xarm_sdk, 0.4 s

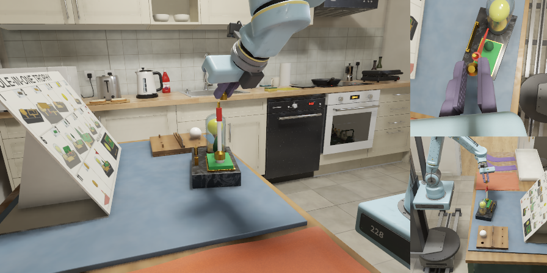R 472 -200 221, 18 -70 -69, -97 -25 0, 14. Base. Camera 669 316 279, -26 -93 -27, -96 28 -4
arm.set_servo_cartesian([472.2, -200.4, 221.0, -180.0, -46.4, -75.4])
arm.set_gripper_position(171)
base.move(0.0, 0.0, 0.0)

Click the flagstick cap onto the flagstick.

arm.set_servo_cartesian([473.3, -202.1, 221.1, -180.0, -46.4, -75.3])
arm.set_gripper_position(0)
base.move(0.0, -0.1, 0.0)
